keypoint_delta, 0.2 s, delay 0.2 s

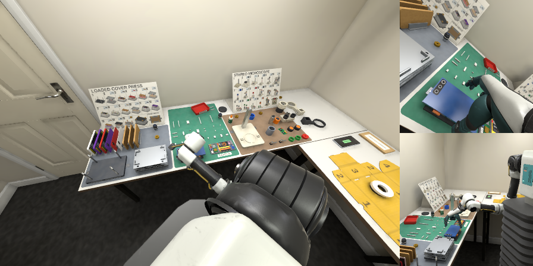R -51 646 443, 3 100 2, -24 -1 97, 93, tips 15 -7 124, 23 101 126, 6 101 125, -10 40 66, -22 39 59. Base. Head -47 49. Camera 1505, 0 76 65, 100 -1 0

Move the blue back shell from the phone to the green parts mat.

R500504500502500496500500504i500501500m500500500r500500500l500500500 B500500500
